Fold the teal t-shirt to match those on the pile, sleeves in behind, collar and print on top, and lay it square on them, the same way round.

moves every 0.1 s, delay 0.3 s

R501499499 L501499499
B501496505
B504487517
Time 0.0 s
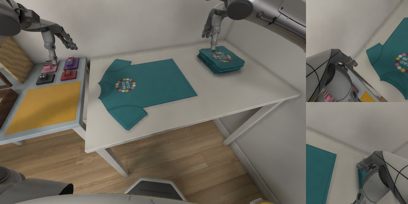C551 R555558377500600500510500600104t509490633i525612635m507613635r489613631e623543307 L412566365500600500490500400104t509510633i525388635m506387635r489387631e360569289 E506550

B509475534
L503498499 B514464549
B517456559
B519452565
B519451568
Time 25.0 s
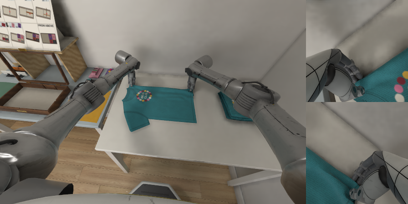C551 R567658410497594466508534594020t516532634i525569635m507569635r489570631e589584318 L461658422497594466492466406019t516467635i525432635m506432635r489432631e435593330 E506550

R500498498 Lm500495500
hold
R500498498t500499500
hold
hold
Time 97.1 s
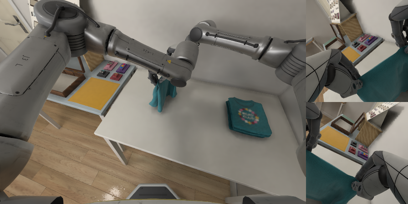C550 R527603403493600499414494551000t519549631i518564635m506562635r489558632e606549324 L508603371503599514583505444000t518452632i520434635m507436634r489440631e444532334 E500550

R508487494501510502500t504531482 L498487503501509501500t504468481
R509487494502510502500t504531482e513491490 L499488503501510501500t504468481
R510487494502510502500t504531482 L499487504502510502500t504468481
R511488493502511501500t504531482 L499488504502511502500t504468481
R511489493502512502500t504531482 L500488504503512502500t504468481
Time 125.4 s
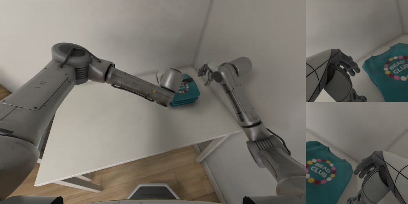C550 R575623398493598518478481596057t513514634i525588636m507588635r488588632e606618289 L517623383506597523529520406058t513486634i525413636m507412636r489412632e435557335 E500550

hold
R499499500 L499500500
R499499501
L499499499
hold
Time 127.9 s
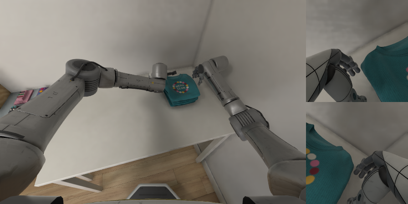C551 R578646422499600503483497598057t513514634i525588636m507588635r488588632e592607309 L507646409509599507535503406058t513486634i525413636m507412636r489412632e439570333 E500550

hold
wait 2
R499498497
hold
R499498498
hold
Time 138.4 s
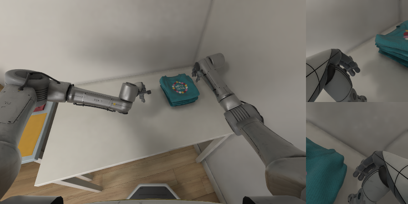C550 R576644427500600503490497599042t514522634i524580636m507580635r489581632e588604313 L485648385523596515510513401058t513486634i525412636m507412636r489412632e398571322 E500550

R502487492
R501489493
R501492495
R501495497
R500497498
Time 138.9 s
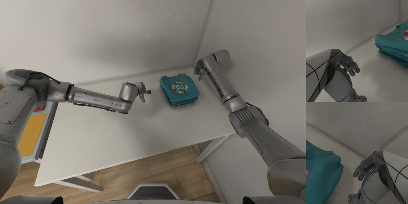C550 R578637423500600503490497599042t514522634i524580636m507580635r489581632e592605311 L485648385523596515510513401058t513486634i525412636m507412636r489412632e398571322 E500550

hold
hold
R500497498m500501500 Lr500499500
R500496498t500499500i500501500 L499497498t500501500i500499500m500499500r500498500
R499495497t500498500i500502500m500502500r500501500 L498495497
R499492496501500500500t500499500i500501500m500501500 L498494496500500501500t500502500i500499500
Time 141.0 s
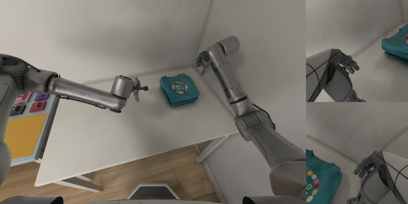C550 R573615413499600507490493599060t512513634i525589636m507589635r488590632e596606308 L478630374513598515510514401077t511495634i525403636m507403636r489402632e391557321 E500550

R490489491501500500500t500497500m500502500 L496488493t500502500i500498500m500498500r500498500e500487501
R491491493t499495500i500505500m500505500r500505499 L496490494500499502500t499505500i500495500m500495500r500495500
R493493493t500497500i500503500m500503500r500503499 L497491494t500502500i500498500m500498500r500498500
R494494494t499495499i500505500m500506500r500505500 L498492495500500501500t499504500i500496500m499496500r500495500
R495495495m500503500 L498494496r500498500
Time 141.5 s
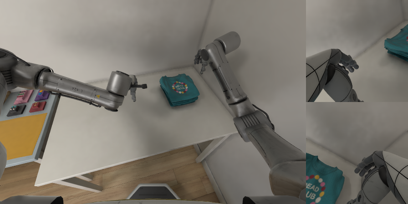C550 R567608408499600510490490599071t511507634i525594636m507594635r488595632e595607308 L475622370508599515511514402087t510501634i525398636m507397636r489397632e390550320 E500550

R497496497501500501500t499494500i500506500m500506500r500506500 L498496497500500501500t499505500i500495500m500495500r500495499
R498497498t499493500i500507500m500507500r500507500 L499497498t499505499i500495499m500494500r500495499
Rt499491500i500507500m500510500r500509500
Rt499492499i500506500m499509500r500508500 Lr500498500
Ri500505499
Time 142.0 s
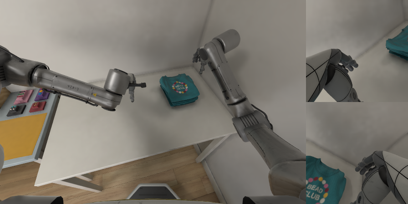C550 R564605406499599511490489599084t510500634i525601636m507601635r488602631e595608308 L473619368506599515511514402100t509507634i525391636m506392636r488391632e389547319 E500550

hold
hold
hold
hold
hold
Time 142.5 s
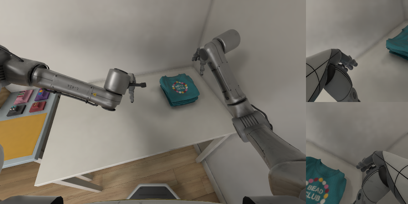C550 R564605405499599511490489599104t509490633i525612635m506613636r488613631e594608308 L473619368506599515511514402104t509510633i525387635m506387636r488387631e389547319 E500550

hold
hold
hold
hold
hold
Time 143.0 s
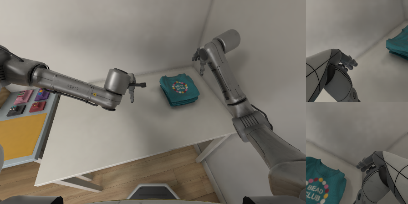C550 R564605405499599511490489599104t509490633i525612635m506613636r488613631e594608308 L473619368506599515511514402104t509510633i525387635m506387636r488387631e389547319 E500550

done
